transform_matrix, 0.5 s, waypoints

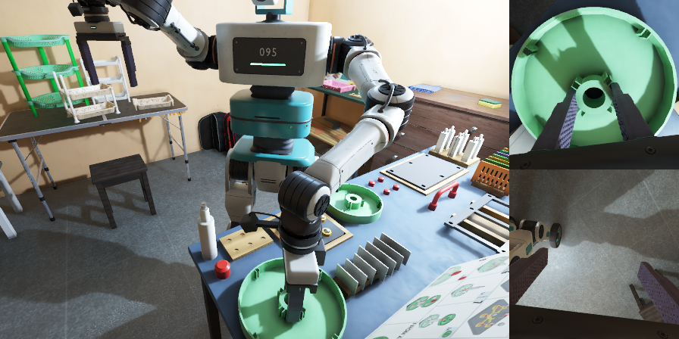R 183 -487 341, 0 0 -100, 0 -100 0, 128. L 603 134 28, 1 0 -100, -98 -19 -1, 46. Base. Camera 927 127 517, -85 -18 -50, -21 98 0
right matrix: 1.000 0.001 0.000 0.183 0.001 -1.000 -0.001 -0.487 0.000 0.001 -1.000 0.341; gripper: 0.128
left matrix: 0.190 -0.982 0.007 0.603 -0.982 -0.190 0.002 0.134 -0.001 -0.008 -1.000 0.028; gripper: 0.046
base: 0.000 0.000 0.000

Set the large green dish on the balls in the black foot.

left matrix: 0.141 -0.990 0.007 0.554 -0.990 -0.141 0.000 0.139 0.001 -0.007 -1.000 0.101; gripper: 0.037
